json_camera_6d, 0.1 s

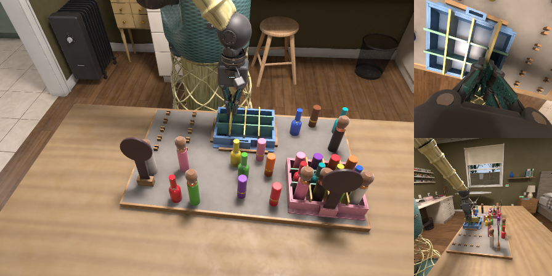R 76 -95 888, 4 74 67, -99 -7 13, 3. Camera 679, -5 -69 -72
{"arm": {"position": [0.076, -0.095, 0.888], "rotation": [-0.140, 0.668, -0.731, -0.990, -0.067, 0.127], "gripper": 0.003}}

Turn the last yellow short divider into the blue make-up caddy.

{"arm": {"position": [0.077, -0.092, 0.892], "rotation": [-0.140, 0.667, -0.732, -0.990, -0.067, 0.128], "gripper": 0.000}}
